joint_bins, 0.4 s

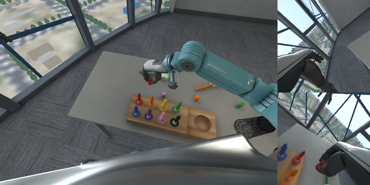R joints 40 43 -48 121 46 -67 14, 444 -122 163, 4 4 -100, 72 70 5, 12, tips 15 32 124, 21 59 125, 4 61 125. L joints 44 56 -12 97 60 -76 4, 560 410 308, 14 -3 -99, -98 17 -14, 96, tips 15 12 123, 21 -106 124, 4 -106 125. Torso joints 327. Base. Head -10 60. Camera 128 -12 616, 50 -9 -86, -18 -98 0

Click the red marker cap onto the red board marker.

134 108 115 146 120 107 136 0 127 127 128 127 128 128 128 128 128 128 128 128 128 128 128 128 255 128 128 128 128 128 128 128 128 128 128 128 128 128 128 128
